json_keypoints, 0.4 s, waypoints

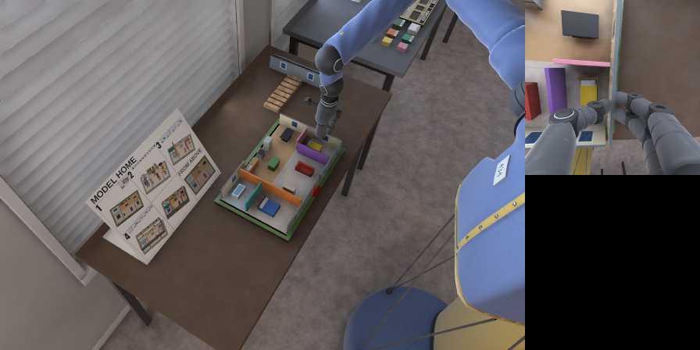R 564 -466 76, -1 -11 -99, -28 -95 10, 0, tips 0 -12 176, 15 11 178, -15 11 177. Base. Camera 526 592 1285, 14 -55 -82, -97 -26 1
{"arm": {"points": [565.2, -453.9, 195.0, 567.0, -457.0, 74.6, 561.4, -476.0, 76.7], "thumb": [0.0, -11.6, 175.8], "index": [15.2, 10.5, 177.5], "middle": [-15.2, 10.6, 177.4]}, "base": [0.0, 0.0, 0.000]}

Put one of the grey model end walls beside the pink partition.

{"arm": {"points": [565.1, -453.8, 195.2, 568.3, -452.6, 74.3, 560.2, -480.5, 77.4], "thumb": [0.0, -16.0, 176.5], "index": [15.2, 14.9, 178.1], "middle": [-15.2, 15.0, 177.8]}}
